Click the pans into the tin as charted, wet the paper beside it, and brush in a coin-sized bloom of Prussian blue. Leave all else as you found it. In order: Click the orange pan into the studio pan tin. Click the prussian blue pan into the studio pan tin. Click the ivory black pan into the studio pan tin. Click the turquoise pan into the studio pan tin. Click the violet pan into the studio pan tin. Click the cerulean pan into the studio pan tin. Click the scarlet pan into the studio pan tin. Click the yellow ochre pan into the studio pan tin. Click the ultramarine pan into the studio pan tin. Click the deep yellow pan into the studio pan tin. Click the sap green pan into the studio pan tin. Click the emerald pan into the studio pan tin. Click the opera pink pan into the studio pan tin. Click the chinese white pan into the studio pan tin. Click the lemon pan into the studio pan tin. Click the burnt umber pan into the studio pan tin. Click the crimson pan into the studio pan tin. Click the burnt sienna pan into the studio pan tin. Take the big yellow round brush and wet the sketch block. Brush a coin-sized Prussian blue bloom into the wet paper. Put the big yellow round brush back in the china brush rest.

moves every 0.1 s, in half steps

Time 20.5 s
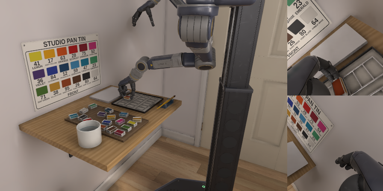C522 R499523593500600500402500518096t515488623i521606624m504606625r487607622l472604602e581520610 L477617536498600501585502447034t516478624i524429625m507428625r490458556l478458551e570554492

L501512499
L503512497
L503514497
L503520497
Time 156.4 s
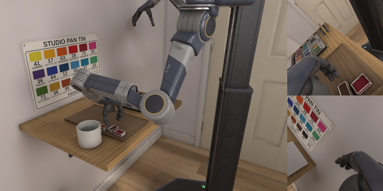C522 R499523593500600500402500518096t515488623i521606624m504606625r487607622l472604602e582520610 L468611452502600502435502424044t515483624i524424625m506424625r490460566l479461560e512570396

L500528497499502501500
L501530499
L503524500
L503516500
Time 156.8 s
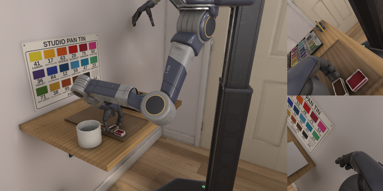C522 R499523593500600500402500518096t515488623i521606624m504606625r487607622l472604602e582520610 L468617452501600501434501425044t515483624i524424625m506424625r490460566l479461560e512571397

L501508499
hold
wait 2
Lt500495500i500505500m500504500
hold
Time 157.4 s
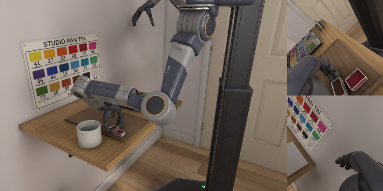C522 R499523593500600500402500518096t515488623i521606624m504606625r487607622l472604602e582520610 L468618452501600501434501425044t515483624i524424625m506424625r490460566l479461560e513571397

Lt500495500i500505500m500504500
Lt500501500i500501500m500504501
Lt501495499i500503499m500502500
Lt502483496i499508498m500506498r500500498l500500498
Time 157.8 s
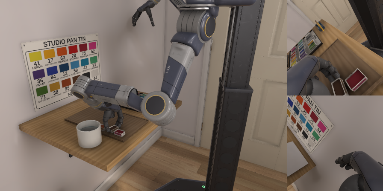C522 R499523593500600500402500518096t515488623i521606624m504606625r487607622l472604602e582520610 L468618452501600501434501425037t515480624i524428625m506428625r490460566l479461560e512571397

Lt502472493i499512497m499510496r500500497
Lt502471492i499513497m499512496l501500497
L501494499i498515497m499513496r500500497l501499497
L503484500r500500497
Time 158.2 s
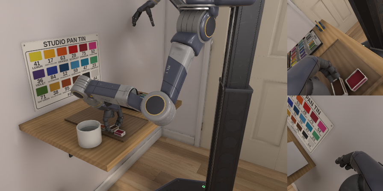C522 R499523593500600500402500518096t515488623i521606624m504606625r487607622l472604602e582520610 L468617451501600501434501425034t515478624i523429625m506429625r490460562l479461556e512571397

L504472501500498500500r500500497l500500498
L506462505500494500500i499515496r500500497l500500498
L511462515500488500500
L516474527500482500500t503472491r500499497l500499498
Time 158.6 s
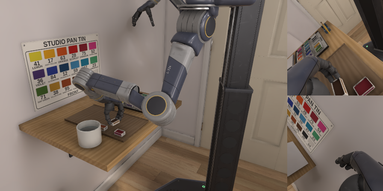C522 R499523593500600500402500518096t515488623i521606624m504606625r487607622l472604602e582520610 L469610454501600501439501421034t514478624i524429625m506429625r490460559l479460554e513571397

L522486538501474499500e523516507
L527490545503468500500
L530494551501466501500r499499499l500499499
L530498551500464500500
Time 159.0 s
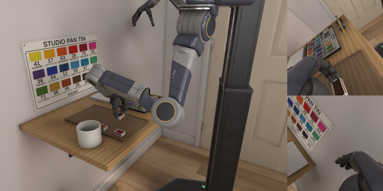C522 R499523593500600500402500518096t515488623i521606624m504606625r487607622l472604602e582520610 L475608465501600502460502408034t515478624i524429625m506429625r490459557l478459552e520576400

L530498551500464500500
L530498551500464500500m500513495r500499499l500499499
L530500551500466500500
L530500551500466500500
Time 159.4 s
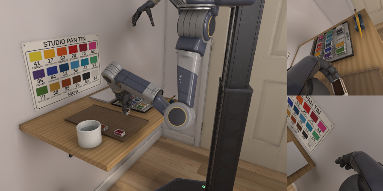C522 R499523593500600500402500518096t515488623i521606624m504606625r487607622l472604602e582520610 L480608475501600501483502401034t515478624i524429625m506429625r490458556l478458551e531583408

L530498551501464501500e556524552
L530498551501464501500
L529498552500464500500e548512540
L529498552499466501500e517498493
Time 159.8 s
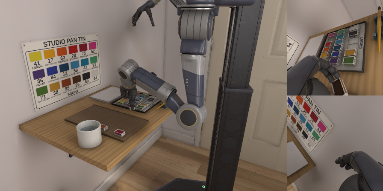C522 R500523593500600500402500518096t515488623i521606624m504606625r487607622l472604602e581520610 L487608488500600502514502401034t515478624i524429625m506429625r490458556l478458551e543588419

L529498549500466500500
L531500549503464500500
L531500549501464501500
L530500551500466500500
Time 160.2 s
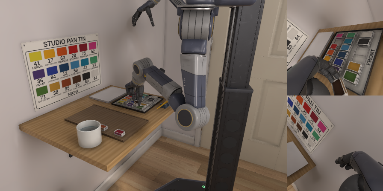C522 R499523593500600500402500518096t515488623i521606624m504606625r487607622l472604602e581520610 L493608499499600501539502408034t515478624i524429625m506429625r490458556l478458551e542586415

L530500553500466500500
L532500552500464500500e490506529
L530498551500464500500e494506537
L529500549501464501500
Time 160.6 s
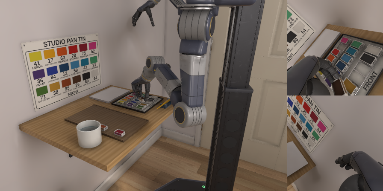C522 R499523593500600500402500518096t515488623i521606624m504606625r487607622l472604602e581520610 L499608511499600501562501422034t515478624i524429625m506429625r490458556l478458551e541588422

L529502549501464501500
L530502551500464500500
L528504546500466500500e554500572
L524508540500472500500
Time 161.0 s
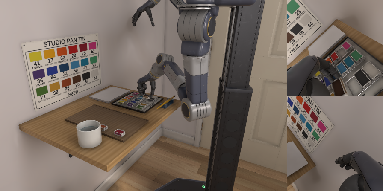C522 R499523593500600500402500518096t515488623i521606624m504606625r487607622l472604602e581520610 L505609522499600501580501441034t515478624i524429625m506429625r490458556l478458551e550589436

L520514529500478500500
L511520518501486501500
L506518508501492501500
hold
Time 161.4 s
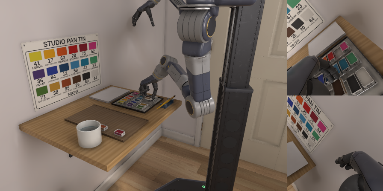C522 R499523593500600500402500518096t515488623i521606624m504606625r487607622l472604602e581520610 L507613526499600501586502449034t515478624i524429625m506429625r490458556l478458551e555588441

hold
hold
L503510500
L501518499
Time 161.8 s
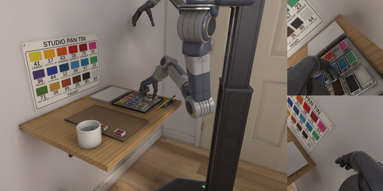C522 R499523593500600500402500518096t515488623i521606624m504606625r487607622l472604602e581520610 L507615527499600501586502449034t515478624i524429625m506429625r490458556l478458551e555588441

L500518497
L501514499
L501512499
L501512499
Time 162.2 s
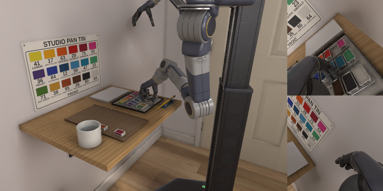C522 R499523593500600500402500518096t515488623i521606624m504606625r487607622l472604602e581520610 L507618527499600501586502449034t515478624i524429625m506429625r490458556l478458551e554588440

L501514499
L501514499
L503518497
L503520497
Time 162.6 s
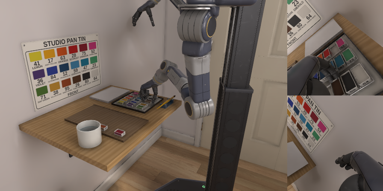C522 R500522593500600500402500518096t515488623i521606624m504606625r487607622l472604602e581520610 L507619527498600502586503449034t514479624i524430625m506429624r490458556l478458551e553588439

L503520497
hold
hold
L503508497t502485497i499507498m500506498
L503500497t501500500i500501500m500501500
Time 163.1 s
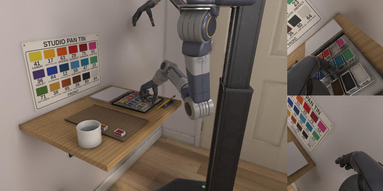C522 R500523593500600500402500518096t515488623i521606624m504606625r487607622l472604602e581520610 L507619527498600502586503449034t514478624i524430625m506429624r490458556l478458551e553588439

L503498497t500502500i500499500m500499500
L503496497t500503500i500498500m500498500
L503494497t500503500i500497500m500497500
L503490497i500497500m500497500
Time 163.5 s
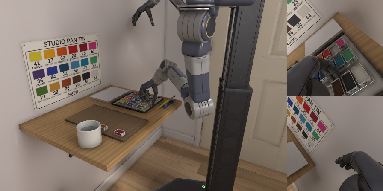C522 R499523593500600500402500518096t515488623i521606624m504606625r487607622l472604602e581520610 L507618527499600501586502449040t514482624i524427625m506426624r490458556l478458551e554588439

L503480497
L501470496r500501502l500501501
L496464489i500499500r500502506l501502505
L491464476t501500500l500501503e493500496
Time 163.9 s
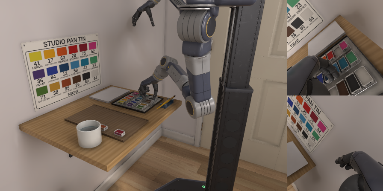C522 R499523593500600500402500518096t515488623i521606624m504606625r487607622l472604602e581520610 L507613526499600501586502449044t514483624i524424625m506424625r490459558l478459553e555588441

L485472457l501502505e471504472
L478482438r500500502l500501504
L471490418m500499500r500500502
L467496407r500500502l500500502e403490393
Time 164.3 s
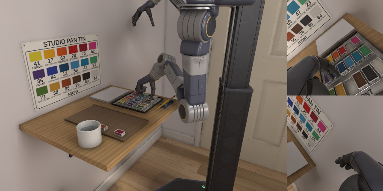C522 R499523593500600500402500518096t515488623i521606624m504606625r487607622l472604602e581520610 L502608513498600501586502449044t515483624i524424625m506424625r490460563l478461558e544589428

L463496403r500500502e404472386
L464498402r500500502l501500501e422456383
L466498403499502499500r500500502e445442384
L466500403e469434387
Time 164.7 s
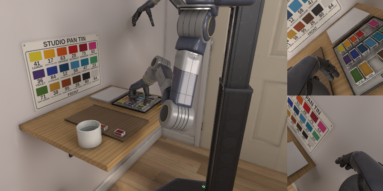C522 R499523593500600500402500518096t515488623i521606624m504606625r487607622l472604602e581520610 L494608492498600501586502448045t515483624i524424625m506423625r490460565l479461559e526579402

L466500403e492428391
L464500402
L464500402
L464500402
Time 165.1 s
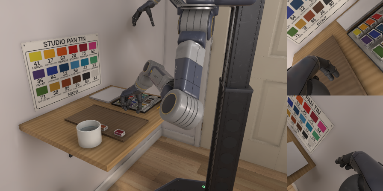C522 R499523593500600500402500518096t515488623i521606624m504606625r487607622l472604602e582520610 L486608471499600501585502448045t515483624i524424625m506423625r490460566l479461559e527562379

L464502402
L466502406
L469504417
L473506431
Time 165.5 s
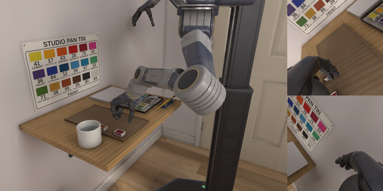C522 R499523593500600500402500518096t515488623i521606624m504606625r487607622l472604602e582520610 L478609451499600501585501448045t515483624i524424625m506423625r490460566l479461559e534543366

L481512452
L490514469
L496510486
hold
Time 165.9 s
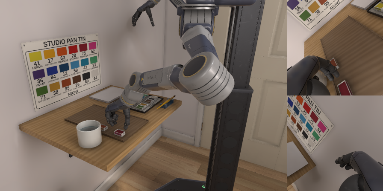C522 R499523593500600500402500518096t515488623i521606624m504606625r487607622l472604602e582520610 L475611443499600501585502448045t515483624i524424625m506423625r490460566l479461559e535537363

hold
hold
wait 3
L501500501
hold
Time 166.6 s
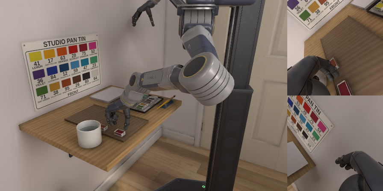C522 R499523593500600500402500518096t515488623i521606624m504606625r487607622l472604602e582520610 L475611444499600501585502448045t515483624i524424625m506423625r490460566l479461559e535537363

hold
hold
L501514499
L501526499
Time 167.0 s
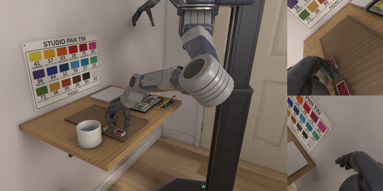C522 R499523593500600500402500518096t515488623i521606624m504606625r487607622l472604602e582520610 L475613444499600501585501448045t515483624i524424625m506423625r490460566l479461559e535538364

L501528499
L503522500
L503516500
L501508499
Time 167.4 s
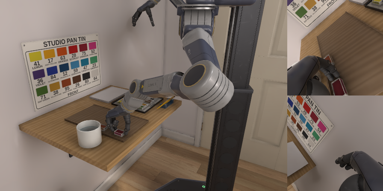C522 R499523593500600500402500518096t515488623i521606624m504606625r487607622l472604602e582520610 L475618444499600501585502448045t515483624i524424625m506423625r490460566l479461559e536542365

L501504499
hold
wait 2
Lt500495500i500505500m500507500
Lm500509500
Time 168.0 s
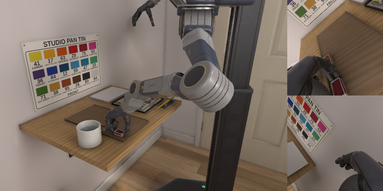C522 R499523593500600500402500518096t515488623i521606624m504606625r487607622l472604602e582520610 L475618444499600501585501448043t515482624i524425625m506425625r490460566l479461559e536542365

Li500505500m500504500
Lt500501500i500505500m500498500
Lt500495500i500502500m500502500
Lt501484497i499506498m500508498r500500498l500500498
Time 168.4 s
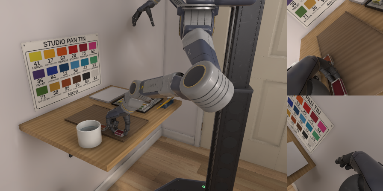C522 R499523593500600500402500518096t515488623i521606624m504606625r487607622l472604602e582520610 L475618444499600501585502448038t515482624i524429626m506428625r490460566l479461559e536542365

Lt502473493i498511497m500513496r500500497
Lt503472492i498513497m500513496l501500497
L501494499t503472492i499514497m499514496r500500497
L501482499i499515496m499515495r500500497l501499498
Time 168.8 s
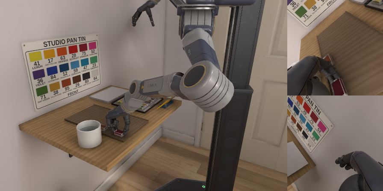C522 R499523593500600500402500518096t515488623i521606624m504606625r487607622l472604602e582520610 L475618444499600501585502448034t515478624i523429625m507429625r490460563l479461557e536542365

L503470505l500500498
L504462514m500514495r500500497l500500498
L505464531
L506474551r500499497l500499498
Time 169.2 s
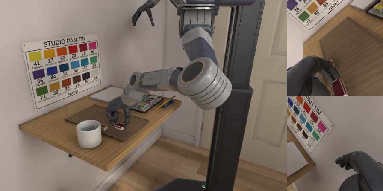C522 R499523593500600500402500518096t515488623i521606624m504606625r487607622l472604602e582520610 L475611446499600501585502448034t515479624i524430625m507430625r490460560l479460554e534541365

L507484570
L510492586e449574548
L510494594r500499498l500499498e443580564
L510496597e448580577
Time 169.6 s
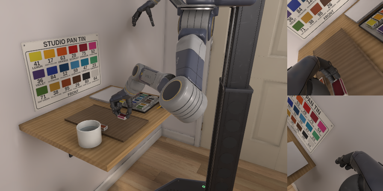C522 R499523593500600500402500518096t515488623i521606624m504606625r487607622l472604602e581520610 L477608465499600501585501448034t515479624i524430625m507430625r490459558l479459552e524556375

L512498596e453576587
L512498596i498513497r499499499e460570593
L510498594e469564598
L512498596e477556602
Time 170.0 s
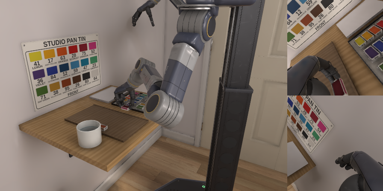C522 R499523593500600500402500518096t515488623i521606624m504606625r487607622l472604602e582520610 L479608486499600501585501448034t515479624i524430625m507430625r490458556l478459551e515571395

L512500596e481546603
L512500596e482534602
L510500594e473518597
L510500594e460502593
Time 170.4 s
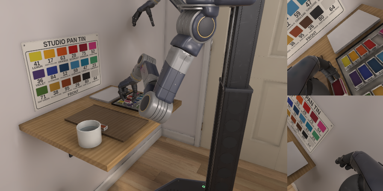C522 R499523593500600500402500518096t515488623i521606624m504606625r487607622l472604602e582520610 L481608508500600500586500448034t515479624i523430625m507430625r490458556l478459551e510579418

L510500594e452488591
L509498596503498503500e452478591
L510498597e459472592
L510498597e466468593
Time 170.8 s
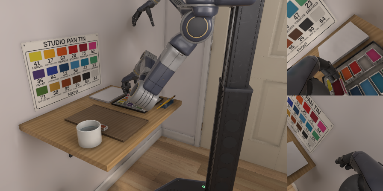C522 R499523593500600500402500518096t515488623i521606624m504606625r487607622l472604602e582520610 L483609529499600500586501449034t515479624i523430625m507430625r490458556l478459551e500575438

L508500590
L506504578
L505510558
L504516538
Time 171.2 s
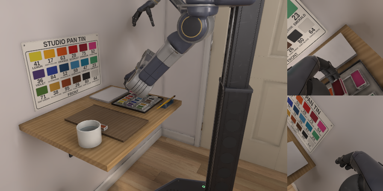C522 R499523593500600500402500518096t515488623i521606624m504606625r487607622l472604602e582520610 L484611546499600500586501449034t515479624i523430625m507430625r490458556l478459551e497570454

L501514520
L499506507
L500500500
L501498499
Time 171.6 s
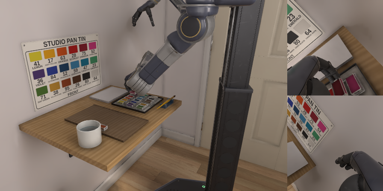C522 R499523593500600500402500518096t515488623i521606624m504606625r487607622l472604602e582520610 L484613549499600501586502449034t515479624i523430625m507430625r490458556l478459551e498569456

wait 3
L501498496
hold
hold
L500498497
hold
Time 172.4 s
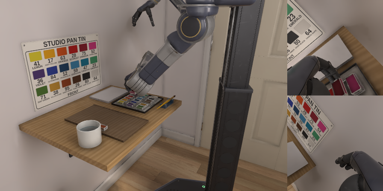C522 R499523593500600500402500518096t515488623i521606624m504606625r487607622l472604602e582520610 L484613549498600501586502449034t515479624i523430625m507430625r490458556l478459551e498569456

L501500499
L500510500500502500500
L499518499500504500500
L500518497
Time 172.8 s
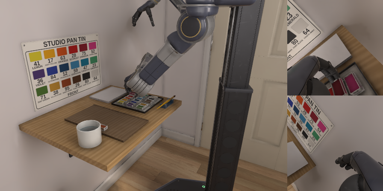C522 R499523593500600500402500518096t515488623i521606624m504606625r487607622l472604602e582520610 L484616549499600501585502448034t515479624i523430625m507430625r490458556l478459551e498570456

L501514499
L501512499
L501512499
L501512499
